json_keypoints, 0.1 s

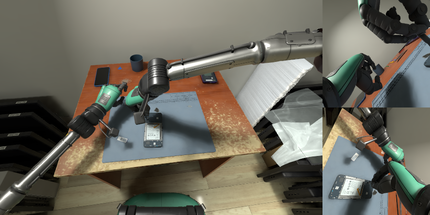R 436 67 845, 12 -22 -97, 33 93 -17, 0, tips 15 36 125, 21 47 122, 4 52 123, -9 33 67, -19 34 62. L 555 162 822, 74 -24 -63, -53 37 -76, 11, tips 17 -29 106, 18 -65 108, 7 -44 74, -10 -40 66, -21 -39 60. Base. Head 0 44. Camera 148 0 1258, 60 0 -80, 0 -100 0
{"right": {"points": [422.0, 92.7, 961.3, 432.6, 57.4, 846.6, 439.2, 75.9, 843.3], "thumb": [15.3, 36.1, 124.8], "index": [21.0, 47.3, 122.1], "middle": [4.2, 51.5, 122.8], "ring": [-8.7, 32.8, 67.2], "little": [-19.5, 33.8, 62.2]}, "left": {"points": [466.6, 191.2, 898.1, 546.7, 168.0, 810.6, 563.1, 156.7, 833.8], "thumb": [17.4, -28.6, 106.3], "index": [17.8, -64.8, 107.8], "middle": [6.5, -43.6, 74.0], "ring": [-9.6, -40.0, 65.9], "little": [-20.9, -39.2, 59.7]}, "base": [0.0, 0.0, 0.000], "head": [0.003, 0.766]}

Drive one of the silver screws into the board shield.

{"right": {"points": [427.0, 95.3, 961.1, 431.6, 58.7, 846.5, 441.2, 75.9, 843.1], "thumb": [14.8, 41.0, 123.5], "index": [20.8, 45.9, 120.9], "middle": [4.4, 50.0, 122.5], "ring": [-8.8, 32.0, 67.8], "little": [-19.0, 33.4, 62.5]}, "left": {"points": [466.7, 191.2, 898.0, 546.7, 168.1, 810.2, 563.3, 156.6, 833.9], "thumb": [17.3, -28.0, 106.5], "index": [18.0, -64.7, 107.8], "middle": [6.5, -43.7, 74.2], "ring": [-9.6, -40.0, 65.8], "little": [-20.6, -39.3, 59.8]}, "base": [0.0, 0.1, 0.000], "head": [0.004, 0.766]}
